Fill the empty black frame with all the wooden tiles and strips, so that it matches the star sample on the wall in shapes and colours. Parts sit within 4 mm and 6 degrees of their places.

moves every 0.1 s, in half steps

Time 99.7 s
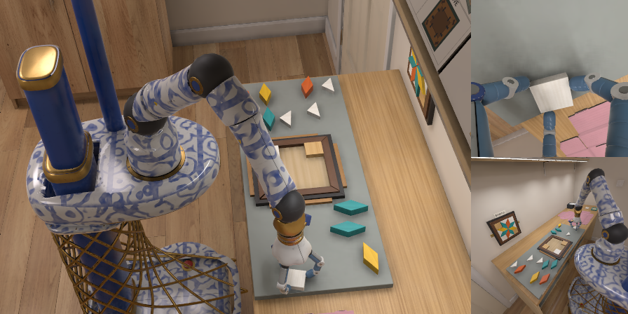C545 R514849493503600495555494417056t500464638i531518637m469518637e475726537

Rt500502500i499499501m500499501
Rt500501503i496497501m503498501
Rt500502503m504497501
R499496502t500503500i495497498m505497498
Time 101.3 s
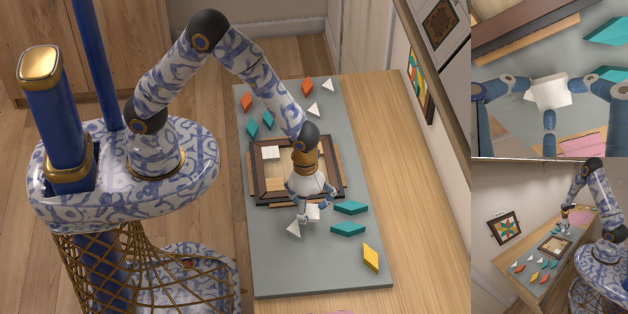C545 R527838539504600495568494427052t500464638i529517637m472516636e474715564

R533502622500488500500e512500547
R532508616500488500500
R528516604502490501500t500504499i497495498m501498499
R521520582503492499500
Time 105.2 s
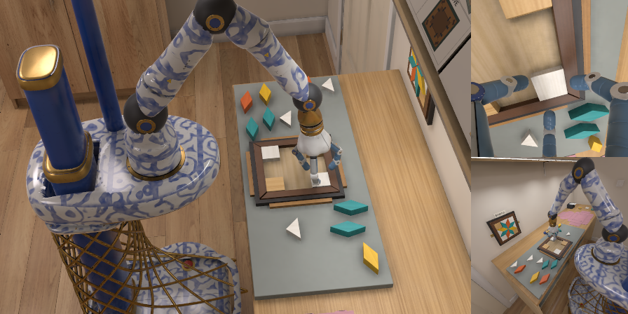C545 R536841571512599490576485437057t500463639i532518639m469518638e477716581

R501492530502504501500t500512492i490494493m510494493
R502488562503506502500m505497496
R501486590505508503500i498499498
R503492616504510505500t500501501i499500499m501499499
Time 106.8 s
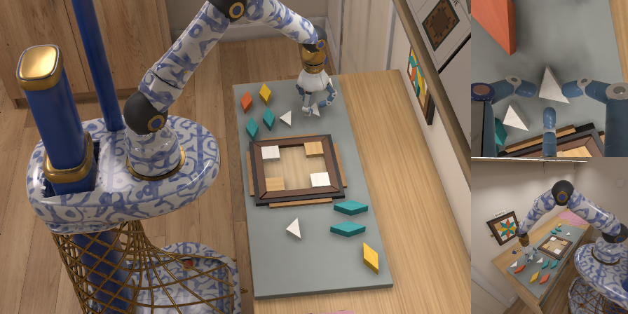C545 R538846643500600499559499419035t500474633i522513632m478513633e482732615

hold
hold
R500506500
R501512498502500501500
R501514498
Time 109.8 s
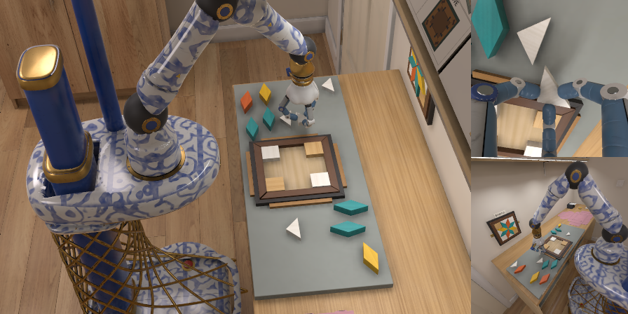C545 R528839620501600500600499490024t500479632i518510633m484509633e477718595

R464504422499418502500e491480436
R468508430499426502500
R474512439499434502500
R480512458499454502500
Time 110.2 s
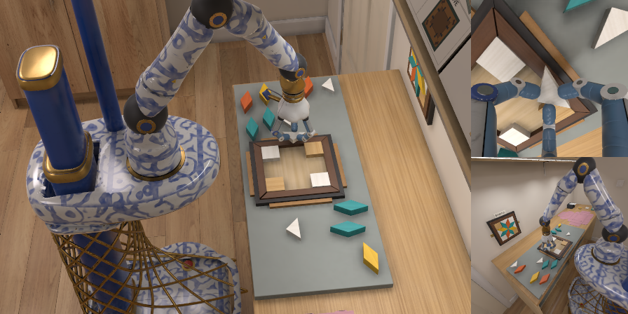C545 R521841605500600499590500544024t500479632i518510633m484509633e475715583

R488510475500472500500t500502499
R493506488500486500500
hold
Rt500501499i496498498m504499498
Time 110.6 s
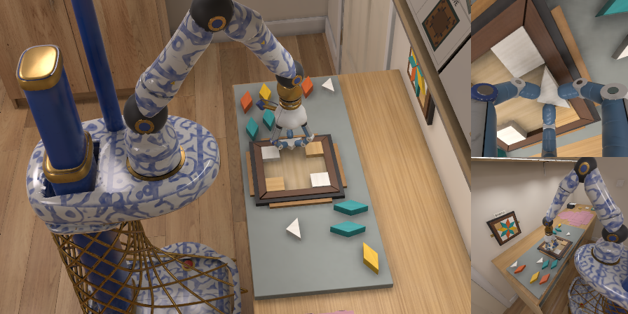C545 R520842602500600500583500556024t500479632i518510632m484509633e475715581

hold
hold
R502502497500502500500
R503506495
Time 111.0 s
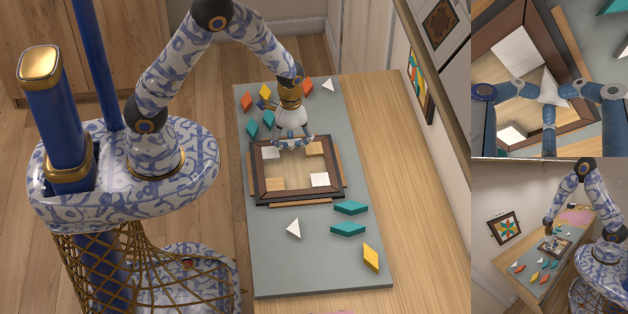C545 R520843601500600499584500555024t500478632i518510633m484509633e475715581

R502508497
R500508500
R500508500
R500508500
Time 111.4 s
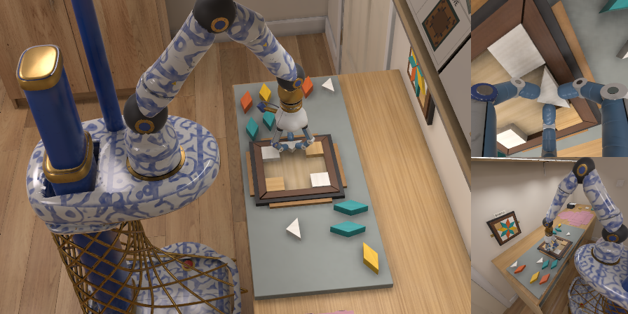C545 R520844601500600499584500555024t500478632i518510633m484509633e477716581

R501510503
R501510503
R501510503
R499510502
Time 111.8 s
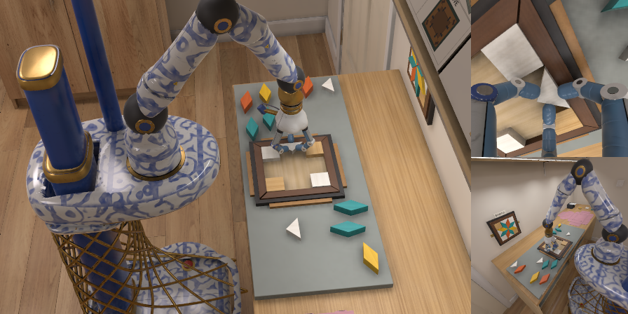C545 R520847602500600499584500555024t500478632i518510632m484509633e478717582

R499506502
R499502502
hold
hold
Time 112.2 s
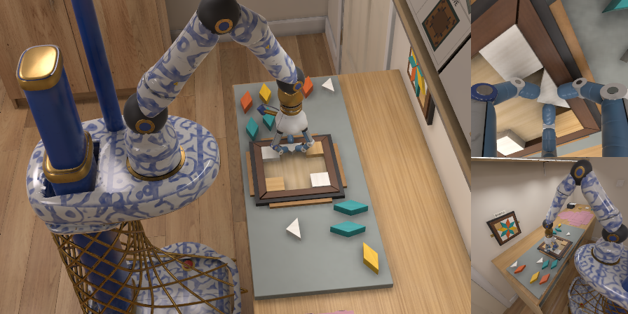C545 R520847602500600499584500555024t500478632i518510632m483509633e479717582

hold
Rt500501500i498499499m502500499
Rt500499500i501500500m499500500
Ri501501500m499501500
R500496500t500498500i502501500m498501500
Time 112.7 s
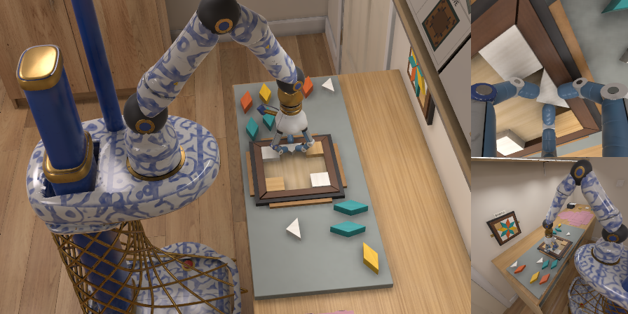C545 R520847602500600499584500555026t500477632i518510632m483509633e479717582

R500490500t500497500i503502500m496502500
R500482500t500497500i504503500m495504500
R499476509500496500500
R498474525500492500500
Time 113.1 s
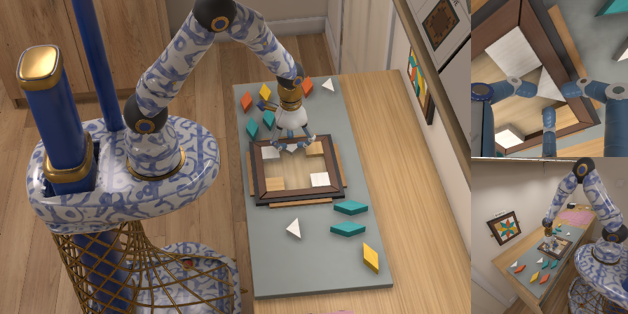C545 R520843603501600499583500556035t500474632i522513632m478512633e477716582

R496484548500484500500
R494494569500478500500
R494500588500470500500
R490502600500466500500
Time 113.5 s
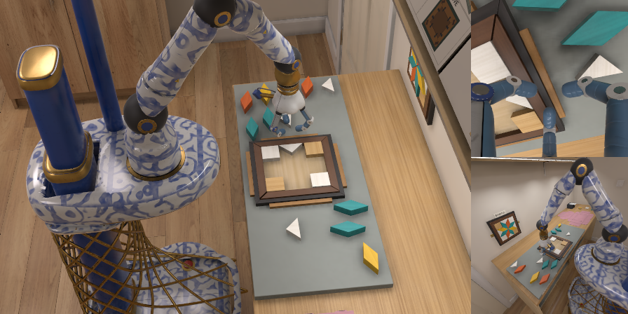C545 R519842616501600499573500568036t500474632i522513632m477513633e477716587

R492506594502468501500
R493510582502474501500
R495510557500482500500
R495508535500488500500
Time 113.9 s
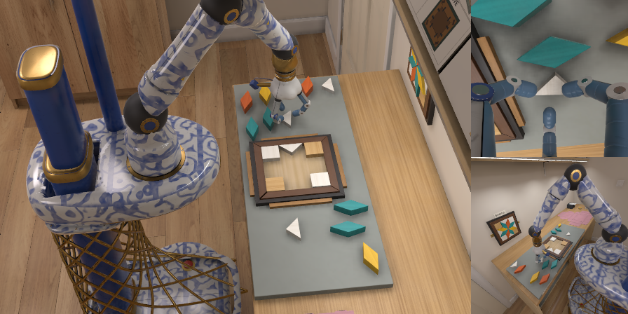C545 R518844634500600499558501581036t500474632i522513633m477513633e480720595

R499504516
hold
hold
hold
R500504500
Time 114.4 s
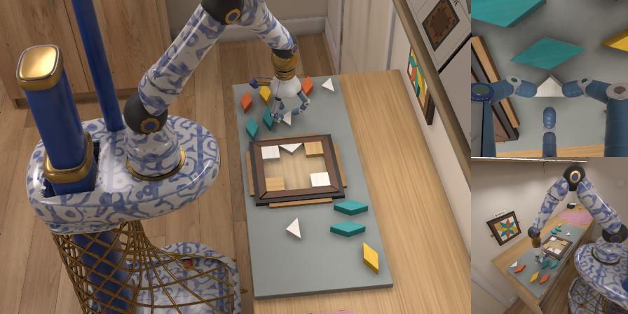C545 R518844635500600499557501582036t500474632i522513633m477513633e480721596

R500510500501500498500
R500516500
R500520500
R500518500
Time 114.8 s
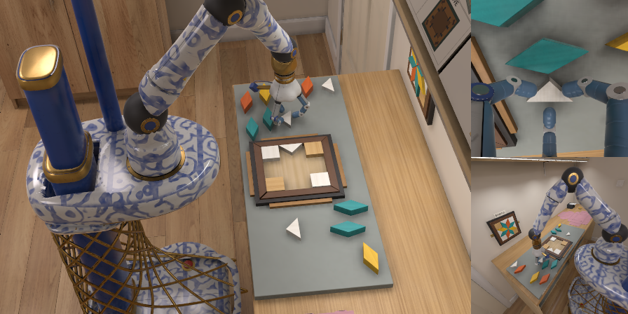C545 R518847635501600500557500582036t500474632i522513633m477513633e481723597

R500512500
R500506500
hold
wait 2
Rt500506500i496498500m505497499
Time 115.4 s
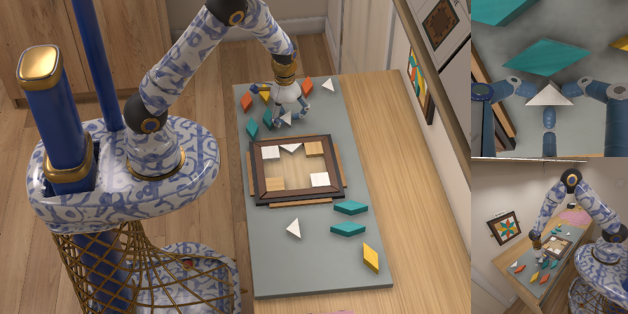C545 R518849635501600500557500582036t500474632i522513633m477513633e482724598

hold
Rt500505500i496498500m505497500
Rt500503500i496497500m504498500
Rt500502500i496497500m504498500
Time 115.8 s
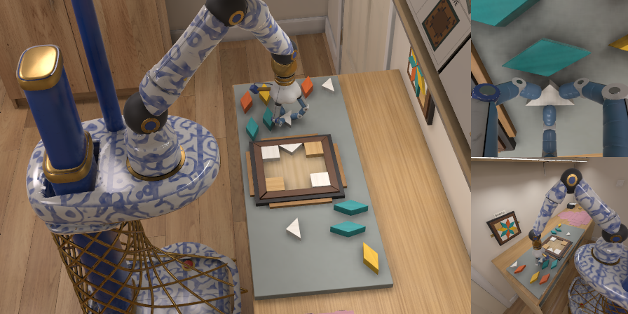C545 R518849635501600500557500582025t500480633i518510633m483510633e482724598

Rt500498500i496497500m500500499
Rt500500499i497499498m503498498
Rt500502498i496498497m505498497
R500494500t500502498i498499497m504498498
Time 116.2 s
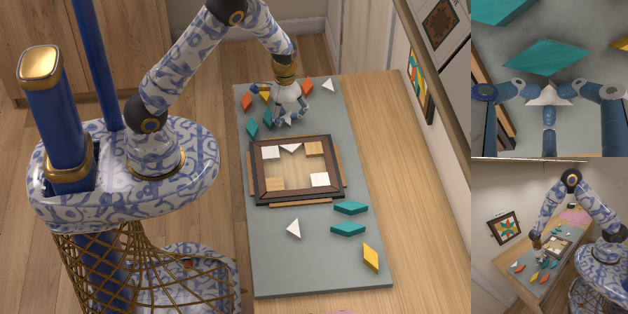C545 R518849635501600500557500582024t500479632i517509633m483510633e482724598

R500484500t500502499
R500472500i497499498
R498460499
R500458493500504500500
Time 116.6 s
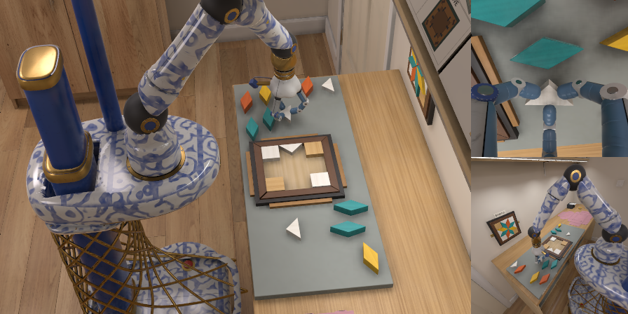C545 R518844635501600500557500582024t500479632i517509632m483510633e480721596

R502462479500512500500
R503474456500526500500
R506488427500542500500m504497498
R508496399500558500500
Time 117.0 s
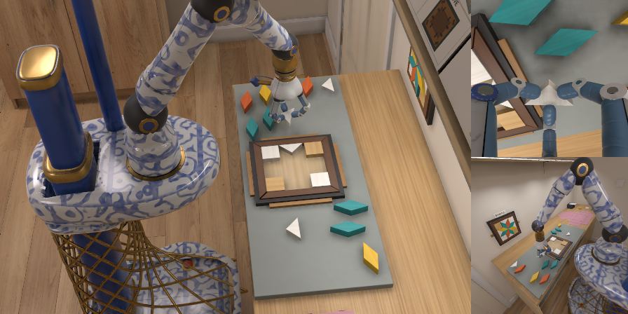C545 R519838624501600500574499567024t500479632i517509632m483510633e475716591

R509500380499570502500
R508500370499576502500i496499499m505497497
R510500369500578500500
R511500367500580500500t500503498
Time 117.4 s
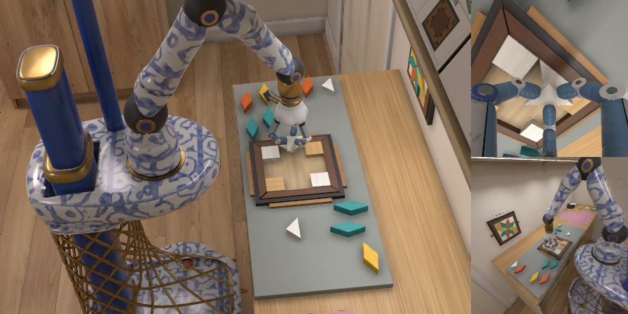C545 R520838600501600500597499524024t500479632i517509633m483510633e471712582

R508502367499578502500i496499498
R508508377499572502500
R508514389498566499500
R506516412498552499500
